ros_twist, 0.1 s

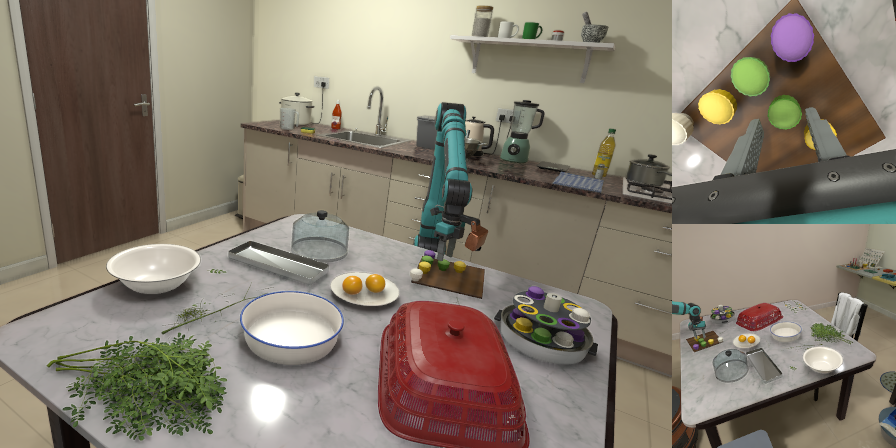R 491 218 63, 0 0 -100, -98 20 0, 48. Base. Camera 1876 662 654, -79 -51 -34, -57 82 9

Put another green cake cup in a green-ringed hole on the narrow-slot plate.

twist: {linear: {x: -0.001, y: 0.000, z: -0.056}, angular: {x: 0.00, y: 0.00, z: 0.00}}
gripper: {position: 0.048}
cmd_vel: {linear: {x: 0.000, y: 0.000}, angular: {z: 0.00}}
